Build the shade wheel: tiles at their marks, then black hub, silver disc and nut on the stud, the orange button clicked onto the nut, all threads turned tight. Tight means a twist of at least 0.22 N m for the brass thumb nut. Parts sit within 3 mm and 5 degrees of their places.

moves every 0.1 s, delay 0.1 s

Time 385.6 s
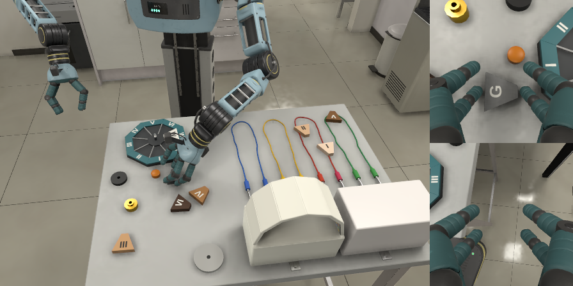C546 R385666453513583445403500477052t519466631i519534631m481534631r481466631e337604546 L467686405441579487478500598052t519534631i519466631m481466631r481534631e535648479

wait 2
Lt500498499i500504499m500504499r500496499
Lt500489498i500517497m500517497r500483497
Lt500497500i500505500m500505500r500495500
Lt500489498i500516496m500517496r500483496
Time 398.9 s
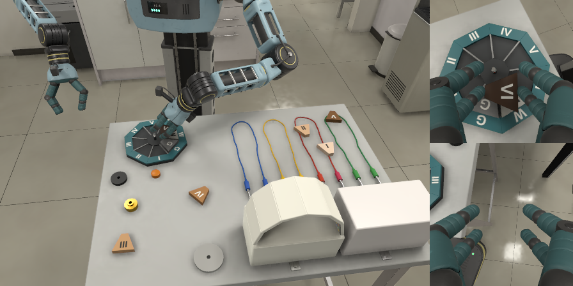C546 R385666453513583445403500477052t519466631i519534631m481534631r481466631e337604546 L457676444440578519530500595041t519529632i519471631m481471631r481529631e549644481

L493504528500520500500
L496508519r500494499
L498510510m500505499
hold
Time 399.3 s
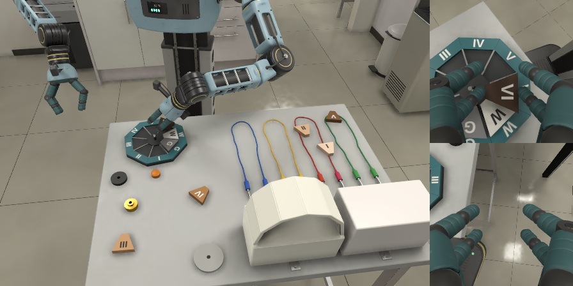C546 R385666453513583445403500477052t519466631i519534631m481534631r481466631e337604546 L454678453445578530549500587041t519529632i519471631m481471631r481530631e546644480

hold
Lm500505500
L501500501r500493500
hold
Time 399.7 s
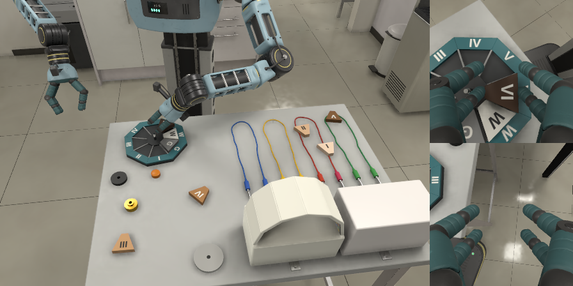C546 R385666453513583445403500477052t519466631i519534631m481534631r481466631e337604546 L454680453445578531550500587041t519529631i519471631m481471631r481529631e546645481

hold
Lm500506499
L501501501500501500500r500494499
L501504501m500507499
L501506502
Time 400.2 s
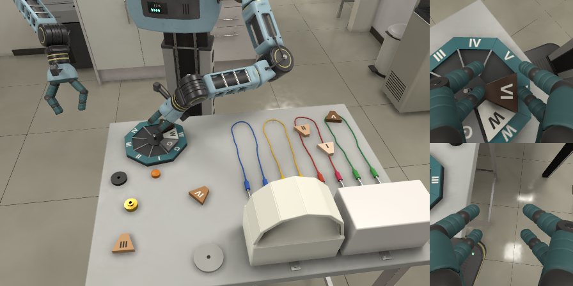C546 R385666453513583445403500477052t519466631i519534631m481534631r481466631e337604546 L454680453445578531550500587041t519529632i519471631m481470631r481529631e546645481

L501507501
L501507501
L501506501m500507499
L501504501
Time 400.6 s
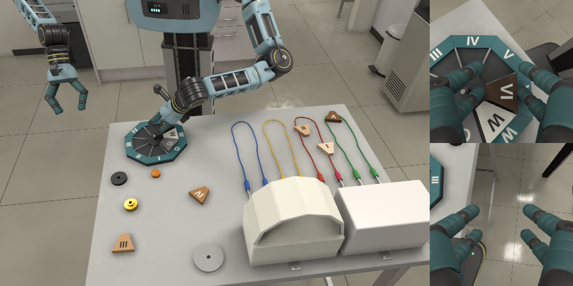C546 R385666453513583445403500477052t519466631i519534631m481534631r481466631e337604546 L454682453446578532550500586041t519529632i519471631m481470631r481529631e546645481

Lr500494498
hold
hold
Lt500501500i500499500r500495499
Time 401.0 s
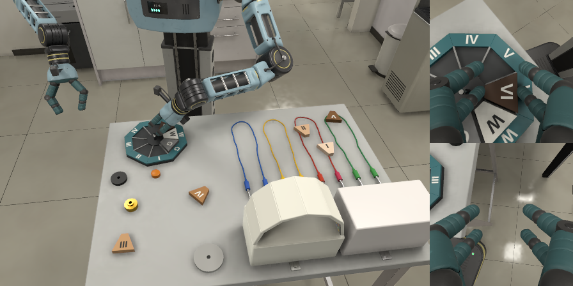C546 R385666453513583445403500477052t519466631i519534631m481534631r481466631e337604546 L454683453446578532550500586041t519529632i519471631m481470631r481529631e546646481

Lt500505499i500495500m500502499r500500499
Lm500501499r500501499
Lt500504500m500500499r500502499
Lm500499499
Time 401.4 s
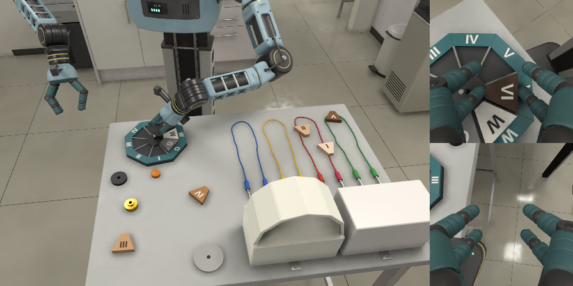C546 R385666453513583445403500477052t519466631i519534631m481534631r481466631e337604546 L454683453446578531550500586049t519533631i519468631m481470631r481531630e546646481

Lm500499500r500502500
Li500499500m500497500r500502501
L501499501m500497501r500502501
L501497501m500497501
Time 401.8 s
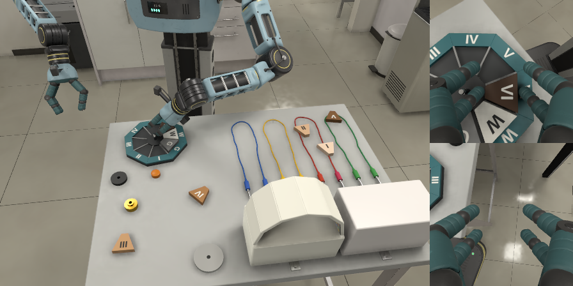C546 R385666453513583445403500477052t519466631i519534631m481534631r481466631e337604546 L454683453446578532550500586052t519534631i519466631m481469630r481533630e546646481

L501491501
L501484501m500499500
L506481499500497500500
L515484497500491500500
